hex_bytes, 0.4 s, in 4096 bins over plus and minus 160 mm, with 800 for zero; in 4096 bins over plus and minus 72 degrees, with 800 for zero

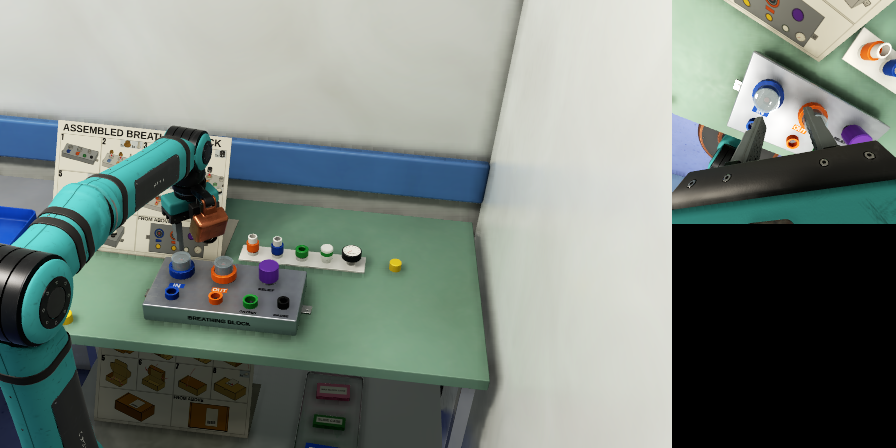R -260 907 1218, 0 100 0, 82 0 58, 52. Base. Camera 1845, 3 57 82, 100 -5 0

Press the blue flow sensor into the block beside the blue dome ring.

7BBC6687E7FE80366EAAC800800800
